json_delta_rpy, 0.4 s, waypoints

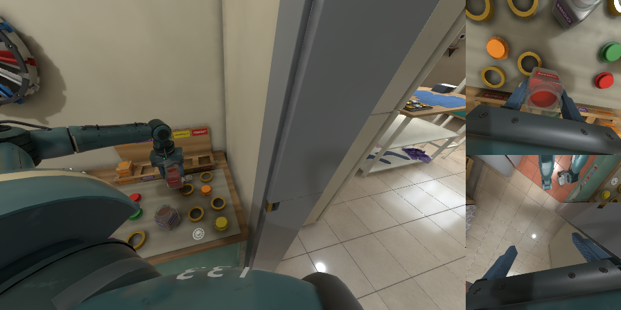R 349 -229 1291, 0 0 -100, 0 100 0, 110. L 374 465 915, -2 1 -100, -65 76 2, 58. Base. Head 29 40. Camera 104 41 1391, 67 36 -65, 48 -88 0

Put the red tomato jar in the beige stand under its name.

{"right": {"position": {"x": -0.4, "y": -0.5, "z": -0.1}}, "left": {"position": {"x": 141.2, "y": -6.0, "z": 7.8}, "rotation": {"roll": 0.1, "pitch": -0.5, "yaw": 1.5}, "grip": 0.44}, "base": {"forward": 0.0, "left": -0.1, "turn_left": 0.0}}
